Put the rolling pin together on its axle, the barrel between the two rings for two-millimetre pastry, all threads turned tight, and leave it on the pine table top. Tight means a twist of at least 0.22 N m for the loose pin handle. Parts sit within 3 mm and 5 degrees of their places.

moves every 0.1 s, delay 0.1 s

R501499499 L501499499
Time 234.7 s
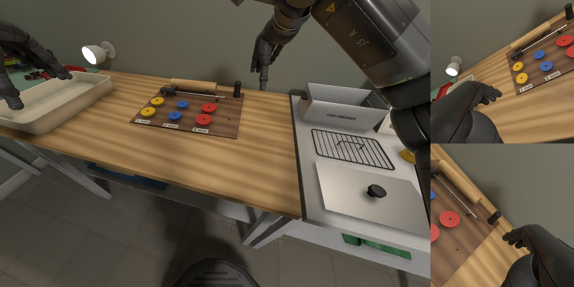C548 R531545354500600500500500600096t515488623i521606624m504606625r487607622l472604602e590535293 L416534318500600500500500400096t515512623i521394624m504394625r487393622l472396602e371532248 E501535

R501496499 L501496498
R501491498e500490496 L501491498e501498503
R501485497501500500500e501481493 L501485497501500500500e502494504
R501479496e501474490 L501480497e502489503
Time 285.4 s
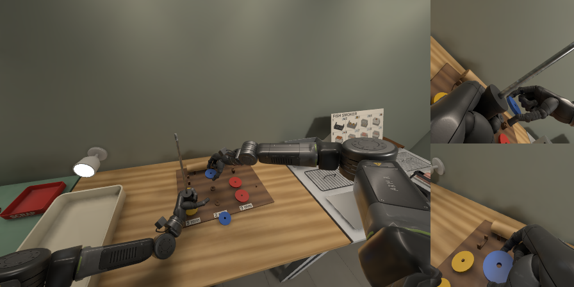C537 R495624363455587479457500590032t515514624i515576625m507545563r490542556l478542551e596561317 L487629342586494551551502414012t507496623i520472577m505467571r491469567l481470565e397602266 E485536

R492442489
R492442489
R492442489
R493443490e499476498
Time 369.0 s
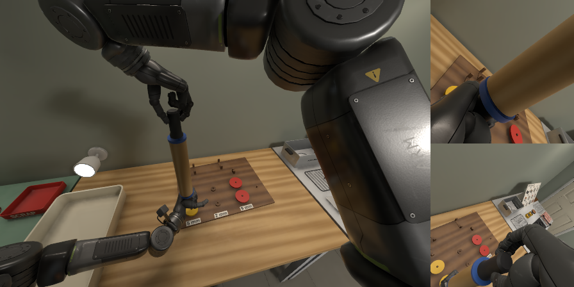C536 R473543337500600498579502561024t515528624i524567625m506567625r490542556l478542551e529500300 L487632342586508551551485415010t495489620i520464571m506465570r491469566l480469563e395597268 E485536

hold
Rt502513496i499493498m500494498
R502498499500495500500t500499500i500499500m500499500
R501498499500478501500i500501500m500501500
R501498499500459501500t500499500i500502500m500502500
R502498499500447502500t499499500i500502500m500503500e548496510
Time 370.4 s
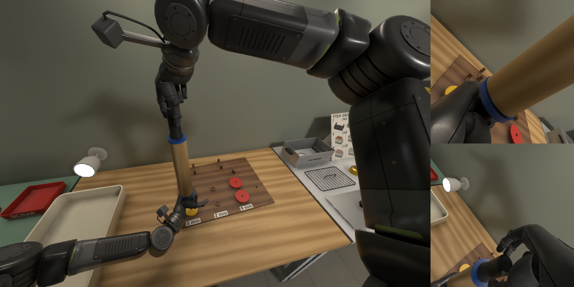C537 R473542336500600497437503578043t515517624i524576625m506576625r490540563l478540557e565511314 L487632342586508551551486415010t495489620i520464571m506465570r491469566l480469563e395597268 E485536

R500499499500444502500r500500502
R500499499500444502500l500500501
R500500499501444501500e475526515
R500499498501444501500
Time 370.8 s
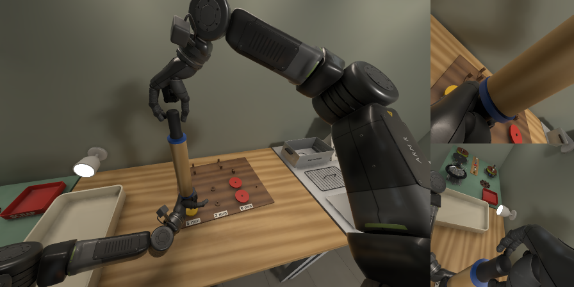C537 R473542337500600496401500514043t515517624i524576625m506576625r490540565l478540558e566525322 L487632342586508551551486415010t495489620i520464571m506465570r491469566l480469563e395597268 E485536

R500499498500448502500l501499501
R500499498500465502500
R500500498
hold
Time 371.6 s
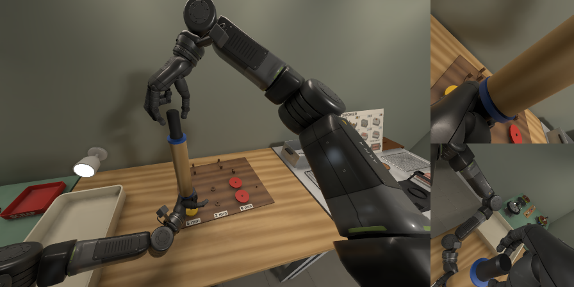C537 R473542336500600497415498448043t515517624i524576625m506576625r490540566l479539560e552532325 L487632342586508551551486415010t495489620i520464571m506465570r491469566l480469563e395597268 E485536

hold
R500499498 L500498499
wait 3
R501499499500507499500t500505500i500494500m500495500
R502499499500517499500t500511500i500488500m500489500e517495498
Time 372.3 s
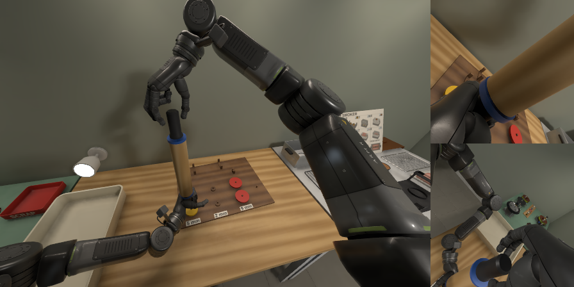C537 R473542336500600497415498448043t515517624i524576625m506576625r490540566l479539560e552532325 L487632342586508551551486415010t495489620i520464571m506465570r491469566l480469563e395597267 E485536

R502498500500533499500t500511500i500488500m500488500
R502499499500545499500t500510500i500494500m500493500
R502499498500551499500t501499500m501500500e533479488
R501499498500553499500t503510497i499494498m500496498r500500499l500500499
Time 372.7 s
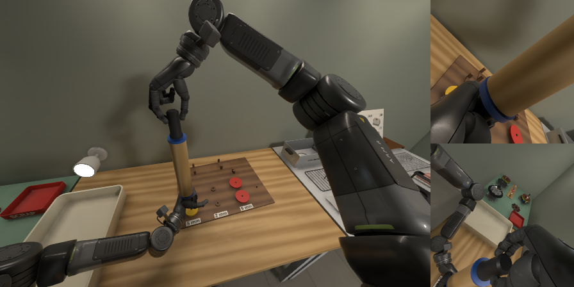C537 R473542337501600497401500484026t513525625i524566626m506566626r490540566l479539560e562529323 L487632342586508551551486415010t495489620i520464571m506465570r491469566l480469563e395597267 E485536

R500499499500554499500t504520493i498489496m499490495r500500497l500500497
R499499499500554499500t505529490i497486495m499486494l501500497
R499498499500553499500t504527491r500500497e492463480
R499498499500553499500t504527491i498486496r500500497l501501497
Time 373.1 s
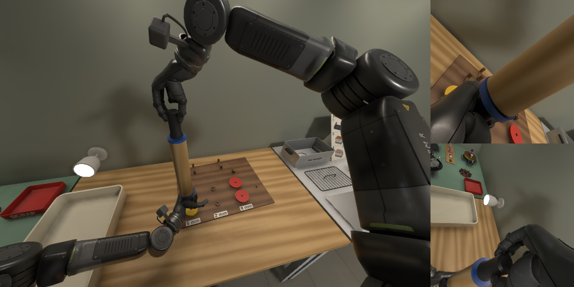C537 R473543337500600496415502553024t514526624i524565625m506566625r490540563l479539557e568517317 L487632342586508551551486415010t495489620i520464571m506465570r491469566l480469563e395597268 E485536

R500498499500554499500
R500499498500554498500r500500497e464469479
R500499499500554498500r500500497l500500498
R500498499500554498500
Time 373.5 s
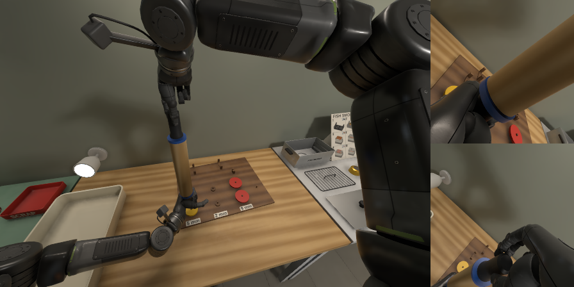C536 R473543337499600496471503596024t514527624i524565625m506566625r490540560l479540554e559504309 L487632342586508551551486415010t495489620i520464571m506465570r491469566l480469563e395597268 E485536

R500498499500554499500e450486482
R501499499500553499500r500501498l500501498
R501499499500553498500e449498485
R501498498500550498500e452508492
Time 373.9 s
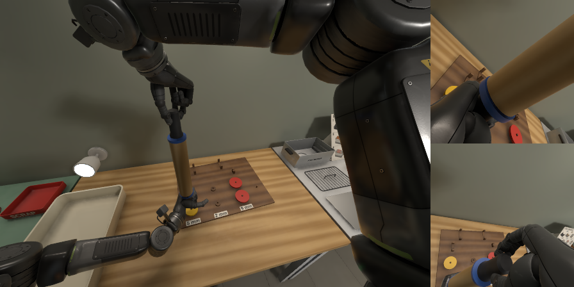C536 R473543337499600497542503591024t514527624i525565625m506566625r491540558l479540552e541498302 L487632342586508551551486415010t495489620i520464571m506465570r491469566l480469563e395597268 E485536

R501498498500533499500r499501499l500501499
R502499499500514499500
hold
Rt505527490r500502499
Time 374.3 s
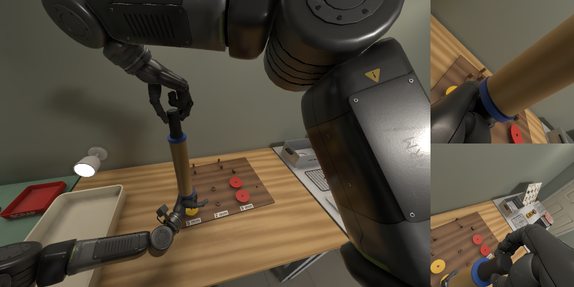C537 R473543337499600497579502561024t514527624i525565625m506566625r490541556l478542551e529500300 L487632342586508551551485415010t495489620i520464571m506465570r491469566l480469563e395597268 E485536

hold
hold
Rt503521494i498489497m500490497
R501499499500495501500t501507499i499496499m500496499
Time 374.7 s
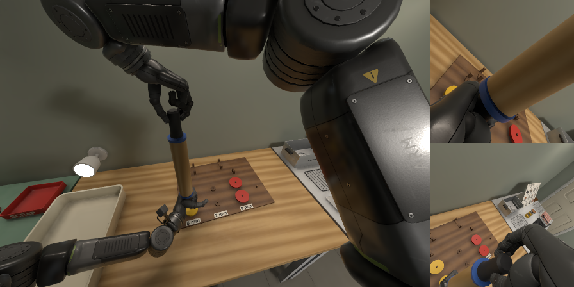C537 R473543337500600497579502561024t515527624i525565626m506566625r490543556l478542551e528500300 L487632342586508551551486415010t495489620i520464571m506465570r491469566l480469563e395597268 E485536

R501498499500478501500t500499500i500501500m500501500r500499500e520491499
R502498499500459502500t500499500i500501500e537485498
R503498498500448502500t499499500i500502500m500502500
R503499498500445502500t499498500i500502500m500502500
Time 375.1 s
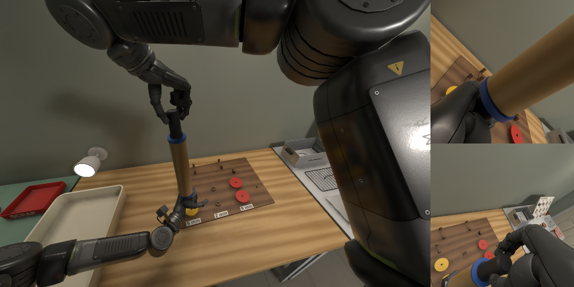C537 R473543337499600497560503580027t515525624i525567626m506567625r490542556l478542551e536497300 L487632342586508551551485415010t495489620i520464571m506465570r491469566l480469563e395597268 E485536

R501499499500444502500t499495500i500507500m500506500r500500502l500499501
R500500500500444502500t500493500i500508500m500508500r500499504l500499503
R500499500500445502500t500495500i499507500m500506500r500499507l500498506
R501499498500445502500r500499506
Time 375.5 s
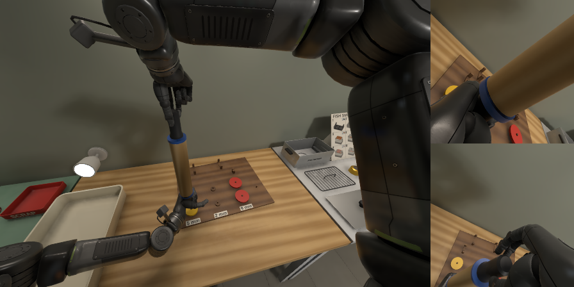C536 R473543337500600496488504599038t515520624i525573626m506573625r490542558l478541552e555501307 L487632343586508551551486415010t495489620i520464571m506465570r491469566l480469563e395597268 E485536

R501499498500445502500l500499502e532534521
R501499498500444503500r500500502l501500502
R501499498500444503500r500500502
R501499499500444502500
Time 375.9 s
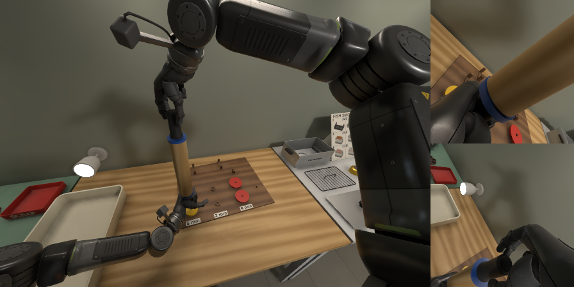C537 R473543337500600496424503565043t515518624i524576626m506576625r490541563l478539556e567514315 L487632342586508551551486415010t495489620i520464571m506465570r491469566l480469563e395597268 E485536

R500499499500445501500r500500502l500500502e485531518
R499499498500444502500
R499499497500444502500
R500500498501447502500e460515508
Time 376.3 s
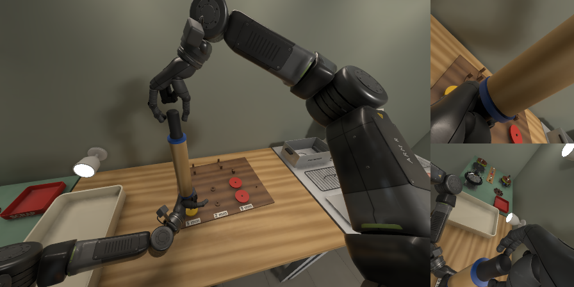C537 R473542337501600496400500496044t515517624i524576626m506576625r490541566l479539559e563527322 L487632342586508551551486415010t495489620i520464571m506465570r491469566l480469563e395597267 E485536

R500500498501465502500
R501499498500484501500
hold
hold
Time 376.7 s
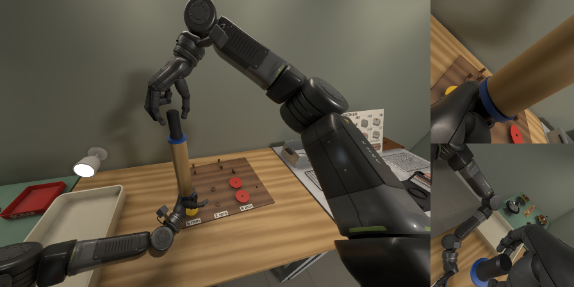C537 R473543336500600496415498448044t515517624i524576626m506576625r490541566l479539559e553531324 L487632342586508551551486415010t495489620i520464571m506465570r491469566l480469563e395597267 E485536

hold
hold
R500499499501508499500t500503500i500496499m500497500
R500499499501518499500t500508500i500490499m500492500
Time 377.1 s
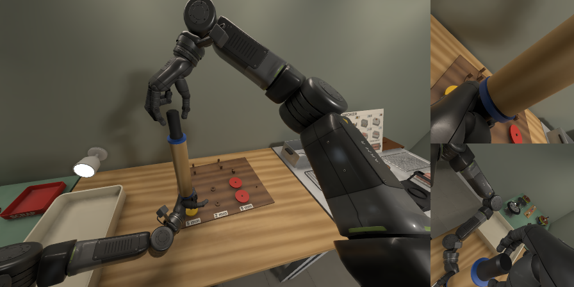C537 R473543337500600496415498448044t515517624i524576626m506576625r490541566l479539559e552531325 L487632342586508551551486415010t495489620i520464571m506465570r491469566l480469563e395597267 E485536

R501499499501533499500t500512500i500487500m500488500
R502499499501544499500t500511500i500489500m500489500e534485492
R502499499501551499500t500503500i500501500m500495500
R501499498500553499500t502506499i499497499m500498499
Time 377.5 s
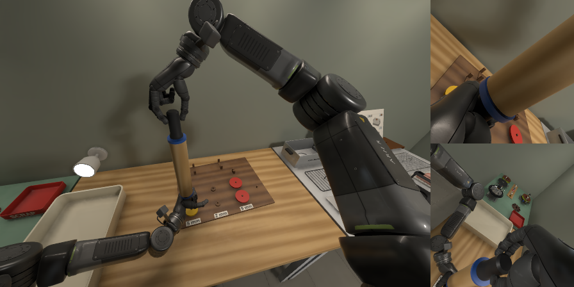C537 R473543337501600497401500484026t513525625i524566626m506566626r490541566l479539559e562528323 L487632342586508551551486415010t495489620i520464571m506465570r491469566l480469563e395597267 E485536

R500499498500554499500t504517495i498492497m500494496r500500497l500500498e514468482
R499499499500554499500t505526491i498485496m499489495
R499499499500554499500t505527490i498484495m499488495l501500497
R499499498499553499500t505527490i498482494m499487495r500500497e481463478
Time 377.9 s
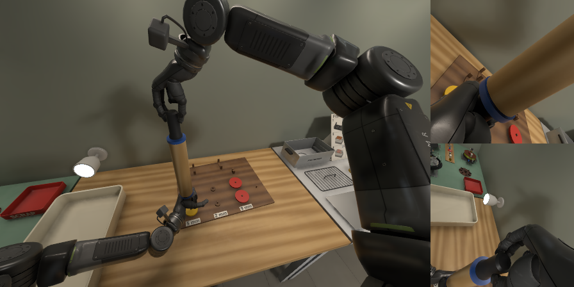C537 R473543337501600497415502553024t514527624i524567626m506565625r490541564l478539558e568516317 L487632342586507551551486415010t495489620i520464571m506465570r491469566l480469563e395597267 E485536

R500498498500554498500l501501498
R500498498500554498500r500500497l500501498
R500498499500554498500m500490496r500500497l500500498
R500499499500554499500l500500498e453480480
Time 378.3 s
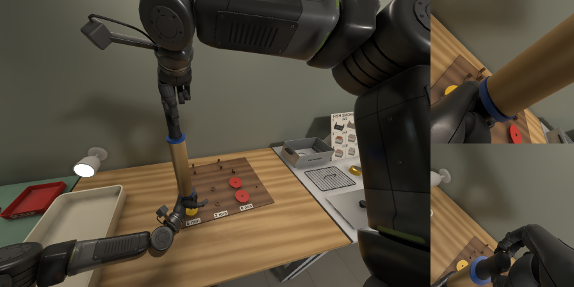C537 R473543337500600496471504596022t514528624i526567625m505563624r490541561l479540555e559503308 L487632342586507551551485415010t495489620i520464571m506465570r491469566l480469563e395597268 E485536

R500499499500553498500r500501497l500501498
R500498498500554498500 L501498499500500503500
R500498497500554498500
R500499497500551499500i496481494r499501498l500501498 Lt491502499
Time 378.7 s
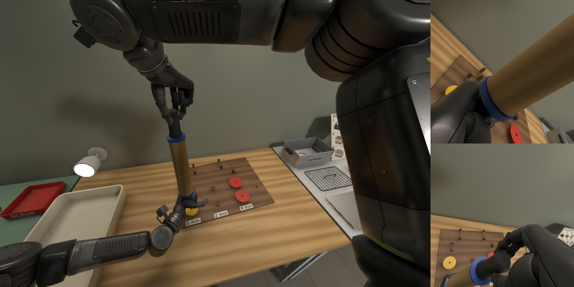C537 R473543338499600497542503591022t514528624i526567626m505563625r491541558l479541553e541497302 L487632342586508551551485415010t495489620i520464571m506465570r491469566l480470563e395597268 E485536

R501499498499533499500 Lt488501497
R501499498499515500500 Lt488499497
Lt491497496
Lt497496498
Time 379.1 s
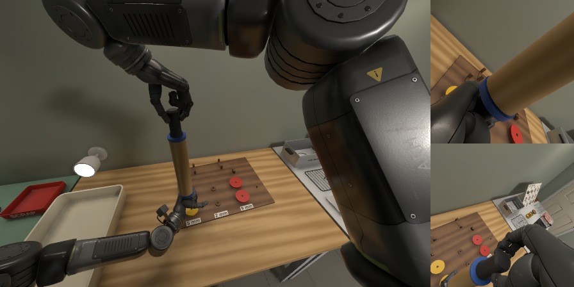C537 R473543337499600497579502561022t514528624i526567626m505563625r490542556l478542551e529500300 L487632342586508550551485415011t484490618i520464571m506465570r491469566l480470563e395597268 E485536

Lt504501502
hold
Rt505520494i496485496m500492497r500501500
R501499499500499500500t502507498i499495499m500497499
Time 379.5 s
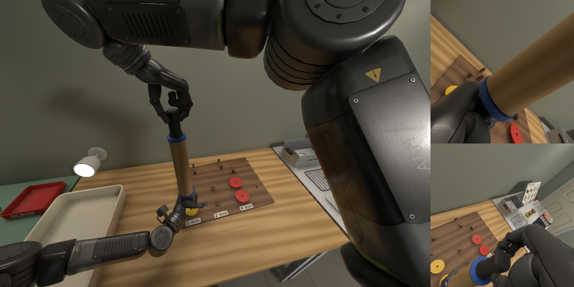C537 R473543337499600497579502561022t514528624i526567626m505563625r490542556l478542551e528500300 L487632342586508550551485415010t485489618i520464571m506465570r491469566l480470563e395597268 E485536

R502499499500495500500t500499500i500501500m500501500r500499500e505502505
R502499499500477501500r500499500e520497506
R502499499499459502500t499499500i500502500m500502500
R502498499500447502500t499498500i500502500m500503500
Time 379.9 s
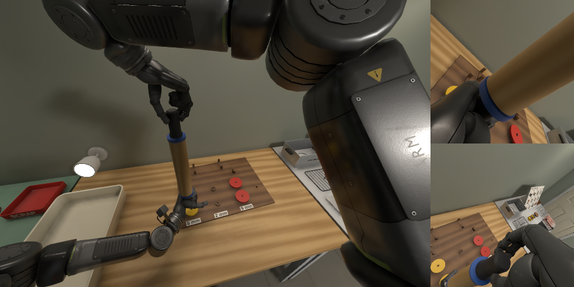C537 R473543337500600497572502569025t514526624i526569626m505564625r490542556l478542551e532500301 L487632342586508551551485415011t486490619i520464571m506465570r491469566l480470563e395597268 E485536

R502498498500445502500t500495500i500505500m500507500r500500501l500499501e550502513
R501499498500444502500t501492500i499507499m501512500r500499504
R500499499500445502500m501511500l500499504 Lt502501500
R501499499500445502500t501496500m501505500r500499507l501497505e545525520 Lt503502501
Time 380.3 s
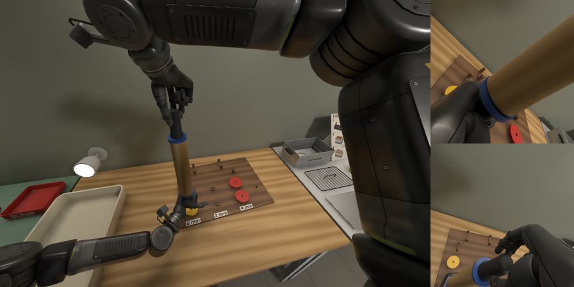C536 R473543337500600496507504600036t514521624i525573626m505571625r490541557l478541551e550500306 L487632342586508551551486415011t486490619i520464571m506465570r491469566l480469563e395597268 E485536

R501499499500445502500i499500500l501498506 Lt504500501
R501499498500445502500r500500504 Lt503496500
R501499499500445502500r500500502l500501503e522536521 Lt501495500
R501499499500444502500r500500502l500500502 Lt498494499
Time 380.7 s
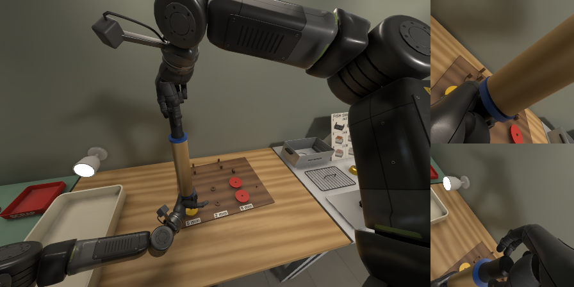C537 R473542337501600496437503578044t515517624i524576625m506576625r490540564l479539558e565511314 L487632342586508551551486415011t490491620i520464571m506465570r491469566l480469563e395597268 E485536

R500499499500444502500
R500500499500445502500t500501500e488532517 L500499499499500500500
R500500499500444502500
R500499498500444502500
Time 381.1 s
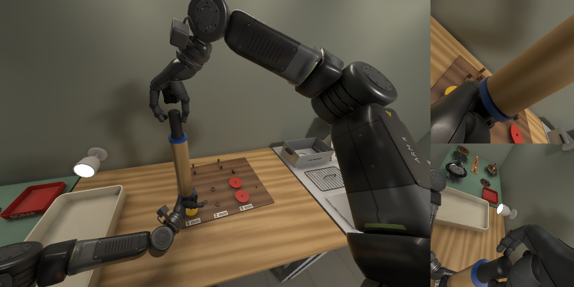C537 R473543337501600497401501514044t515517624i524576625m506576625r490540566l478539560e566525321 L487632342586508551551486415006t488485619i520464571m506465570r491469566l480469563e395597268 E485536

R500499498500447502500
R500499498500465502500
hold
R501499498501497500500
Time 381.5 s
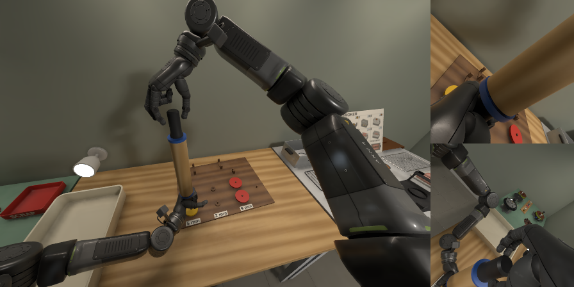C537 R473543337500600496414498450043t515518624i524576625m506576625r490540566l478539560e553532325 L487632342586508551551485415005t488485619i520464571m506465570r491469566l480470563e395597267 E485536

hold
hold
R501499501500508499500t500505500i500495500m500495500e508496498
R500499502499518499500t500511500i500489500m500490500
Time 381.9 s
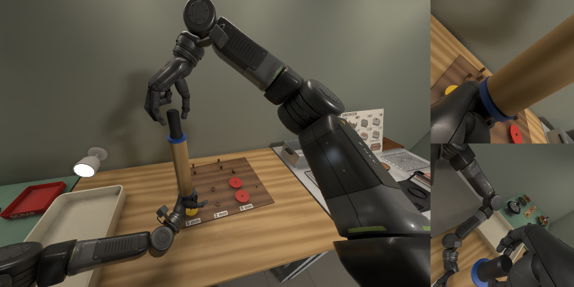C537 R473543337500600497415499447043t515518624i524576625m506576625r490540566l478539560e552532325 L487632342586508551551486415005t488485619i520464571m506465570r491469566l480469563e395597268 E485536

R501499501499533498500t500511500i500488500m500489500
R501499499500544498500t500510500i500493500m500490500
R501498498500551498500t501504499i499499499m500500499r500500499e533479488
R500499498500553499500t504516495i498495498m499496497r500500497l501501498
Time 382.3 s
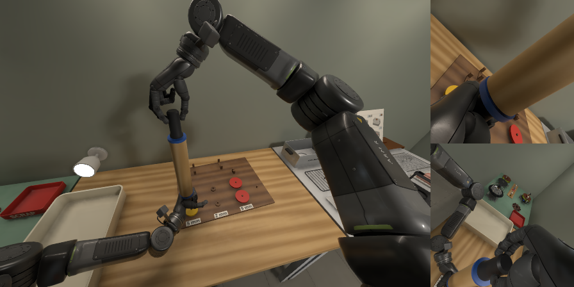C537 R473543337502600496401501484026t513525625i524566626m507567626r490540566l478539560e561529323 L487632342586508551551485415005t488485619i520464571m506465570r491469566l480470563e395597267 E485536

R500499498500554498500t505526490i498490496m499491495
R499499498500554498500t504516495i499492498m500493497r500500497l501501497 L499498499
R498499499500553498500t503517495i499488497m500490497r500500497e493463480 L499498499500500502500
R498499499500553498500t503518495l500500498
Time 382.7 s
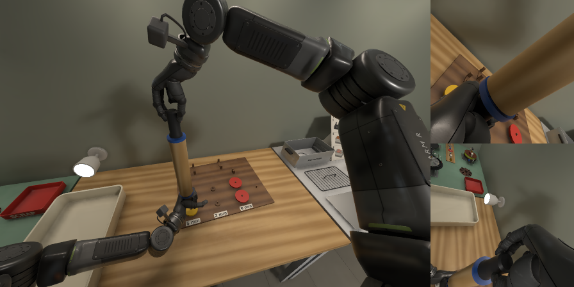C537 R473543337501600495415504553024t514528623i524567625m506568624r490540563l479540557e567517318 L487632342586508551551485415005t488485619i520464571m506465570r491469566l480470563e395597268 E485536

R499498499501553498500t503517495i498489497r500500497l500500498
R500499499501554498500t504521494i498488497m499490497l500500498e464469479
R500499499500554498500t504524492i498487496m499489496r500501497l500501498
R500499499500554498500t504526491i498486496m500488496r500501497l500501498
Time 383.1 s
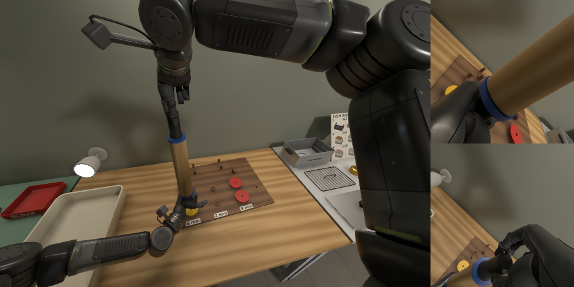C536 R472543338500600495471505596024t514527624i524566625m506567625r490540560l479540555e558504310 L487632342586508550551485415005t488485619i520464571m506465570r491469566l480470563e395597268 E485536

R500499499500554498500l500501498e449487482
R500499499500554497500t505526491r500501498l500501498
R501498499500554497500m499488495e448505491
R501499498500550498500
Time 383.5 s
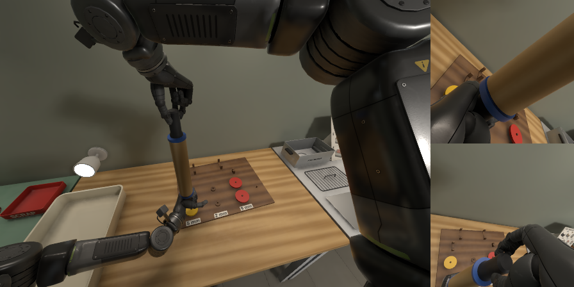C536 R473543338499600496542504591024t514528624i524566625m507567625r490541557l478541552e540498303 L487632342586508550551485415005t488485619i520464571m506465570r491469566l480470563e395597268 E485536

R501500499500533499500r499502499e469508495
hold
Rt504519494i498490497m500492497l500500499
Rt504518495
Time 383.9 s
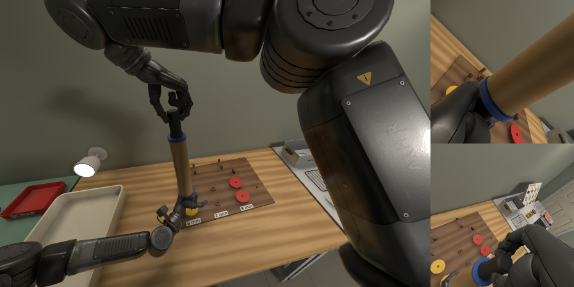C537 R473543338500600496579503561024t514528624i524566625m506566625r490543556l478542551e528501300 L487632342586508550551485415005t488485619i520464571m506465570r491469566l480470563e395597268 E485536

hold
hold
Rt503514496i499492498m500494498
R501499498500495500500t501505499i500497499m500498499
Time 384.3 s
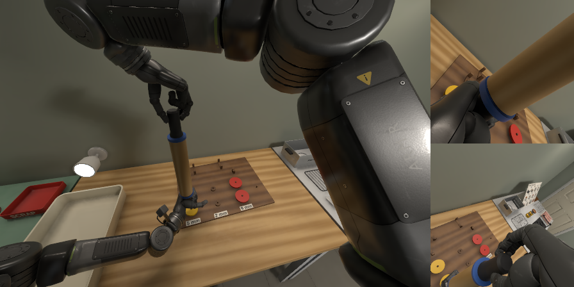C537 R472543338500600496579503561024t514527624i524566625m506567625r490543556l478542551e527501300 L487632342586508550551485415005t488485619i520464571m506465570r491469566l480470563e395597268 E485536

R501499498500478501500t500499500i500501500m500501500
R502498498500459502500i500501500m500501500e538490505
R503498498500448503500t499499500i500502500m500502500
R503498498500444503500t499498500i500502500m500502500e553500512
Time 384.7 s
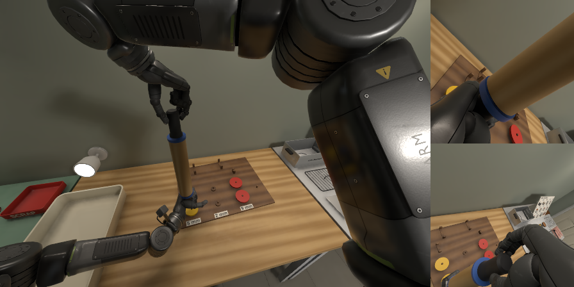C537 R472543338500600496560504580028t515525624i524568625m506568625r490543556l478542551e535499302 L487632342586508551551485415005t488485619i520464571m506465570r491469566l480470563e395597268 E485536

R502499499500444502500t499494500i500506500m500506500r500499501l500499501
R501499499500445502500t500492500i500507500m500508500r500499502l500499503
R501499499500445502500t500494500m500505500r500498506e546524521
R502500498499445503500t501498500r500499504l501499506
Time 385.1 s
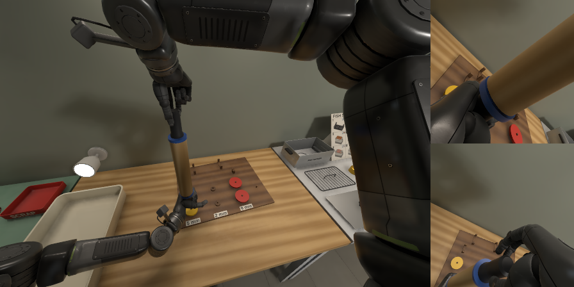C536 R472543338500600495488505599038t514520624i524573625m506574625r490542557l478541552e554502308 L487632342586508551551486415005t488485619i520464571m506465570r491469566l480470563e395597268 E485536

R502499498499444503500i499501500r500498506l501500504
R502499498500444503500r500499505e522537521
R501499499500445503500l500500502
R501499499500445502500
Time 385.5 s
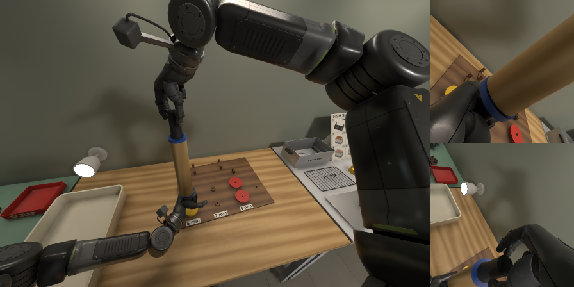C537 R473543338501600495423504564043t515518624i524576625m506576625r490540563l478540557e567515316 L487632342586508551551486415005t488485619i520464571m506465570r491469566l480470563e395597268 E485536

R501499499500444502500r500500501
R500499499500444502500l501500501e476525514
R500500499500444503500r500500501
R500499498500448503500
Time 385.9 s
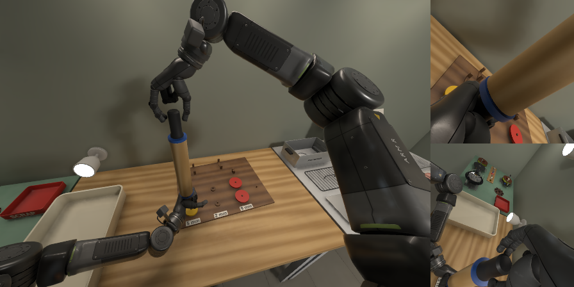C537 R473543338501600495400501495043t515518624i523576625m506576625r490540565l478540558e563527323 L487632342586508551551486415005t488485619i520464571m506465570r491469566l480470563e395597267 E485536

R501500498500465502500l500499501 L500498499
hold
R501499498501497500500
hold
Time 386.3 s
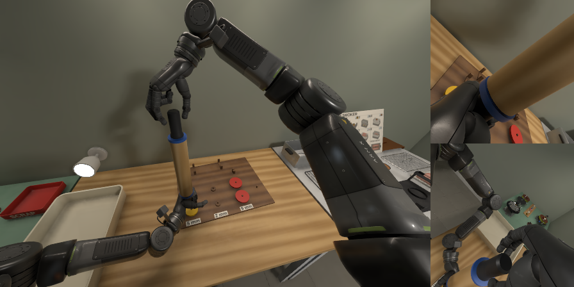C537 R473543338500600495415498448043t515518624i523576625m506576625r490540566l478539559e552531325 L487632342586508551551486415005t488485619i520464571m506465570r491469566l480470563e395597267 E485536

hold
hold
R500499499500508500500t500502500i500497500m500498500
R501499499499517500500t500508500i500492500m500492500
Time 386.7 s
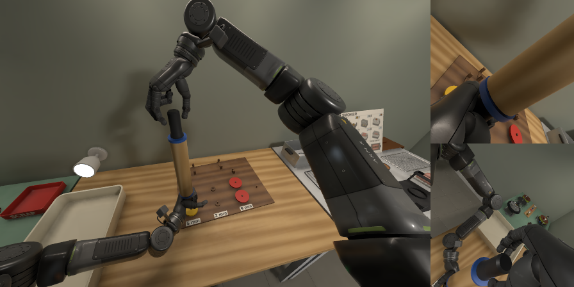C537 R473543338501600496415498448043t515518624i523576625m506576625r490540566l478539560e552531325 L487632342586508551551486415005t488485619i520464571m506465570r491469566l480470563e395597268 E485536

R502499499500532499500t500512500i500488500m500489500e529492496
R502498499500545498500t500511500i500489500m500489500
R502498499500552498500t500502500i500497500m500496500
R501498498500554499500t502505499i500497499e526474485
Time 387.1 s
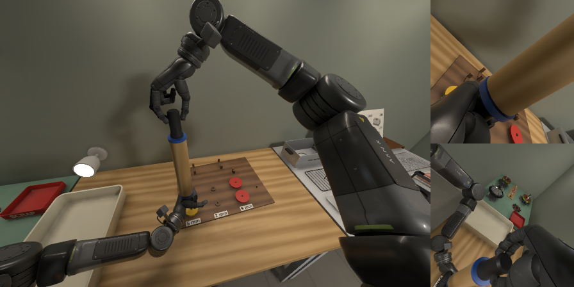C537 R473543338501600496401500483026t514525625i524567626m506567625r490540566l478539560e561528323 L487632342586508550551486415005t488485619i520464571m506465570r491469566l480470563e395597267 E485536

R499499498500553499500t503517495i499492497m500495497r500500497l501500498
R499499499500553498500t504527491i498487496m500490495
R499499499500554498500t505528490i497485495m500488495r500500497l501501497e493463480
R499499499500554498500t505528490i497484495m500487495r500500497l501501497
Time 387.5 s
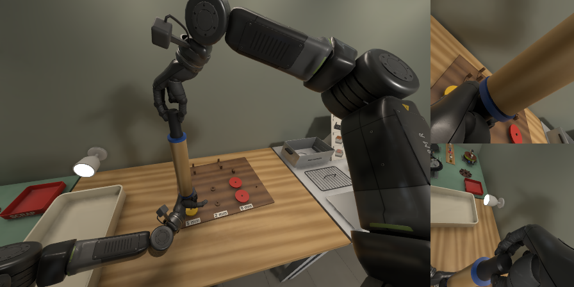C537 R473543338500600495415502553024t514527624i524566626m506566625r490540564l479539558e568517317 L487632342586508550551486415005t488485619i520464571m506465570r491469566l480470563e394597268 E485536

R500498498500554498500r500500497e473463478
R500499498500553498500r500500497l500500498
R500498499500554498500r500500497l500500498
R500499499500554498500e452479480
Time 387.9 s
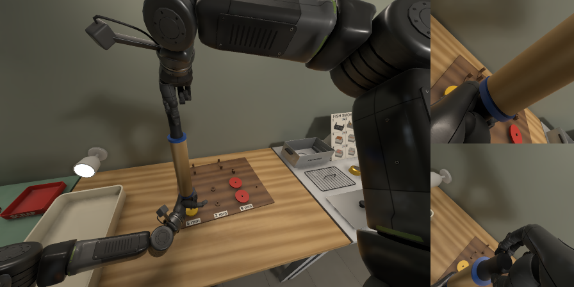C536 R473543338499600495471504596023t514527624i524566626m506565625r490540561l479540555e559504309 L487632342586508550551486415005t488485619i520464571m506465570r491469566l480470563e395597268 E485536

R500499499500554498500r500501497l500501498
R500498498500554498500
R500498498500554498500
R500498498500551498500t506527490r500501499l500501498
